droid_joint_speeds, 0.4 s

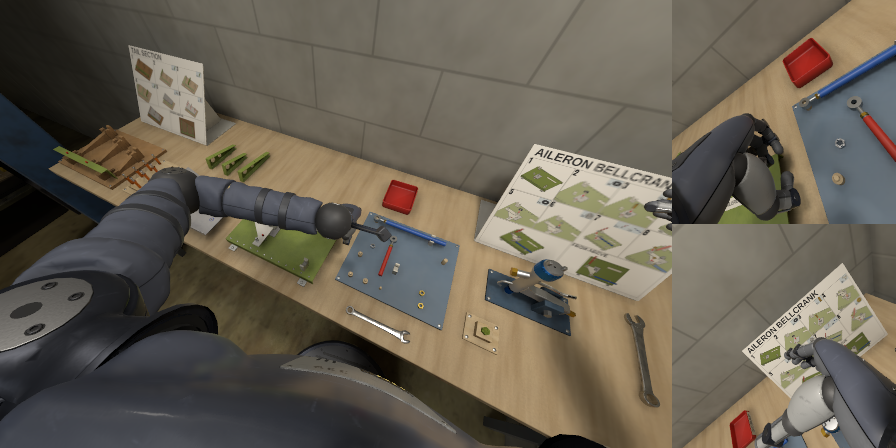R joints -10 58 44 131 -110 75 -81, 462 -384 359, 58 69 -43, 63 -72 -29, 96, tips 15 -12 123, 21 106 124, 4 106 125, -13 107 122, -28 104 102. L joints 62 36 -92 120 25 -83 87, 463 81 57, 0 0 -100, -100 3 0, 13, tips 17 -27 106, 17 -67 108, 6 -43 74, -10 -40 66, -21 -39 59. Torso joints 761. Base. Head 17 56. Camera 118 21 613, 54 16 -83, 29 -96 0

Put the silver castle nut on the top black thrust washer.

[0.00, 0.00, 0.00, 0.01, 0.00, 0.00, 0.01, 0.00, 0.000, 0.000, 0.000, 0.000, 0.000, 0.000, 0.000, 0.000, 0.000, 0.000, 0.000, 0.000, 0.000, 0.000, 0.000, -0.07, -0.47, 0.00, -0.34, -0.06, -0.11, 0.06, 0.86, 0.000, 0.000, 0.000, 0.000, 0.000, 0.000, 0.000, 0.000, 0.000, 0.000, 0.000, 0.000, 0.000, 0.000, 0.000, 0.000, 0.000, 0.000, 0.000, 0.00, 0.00]
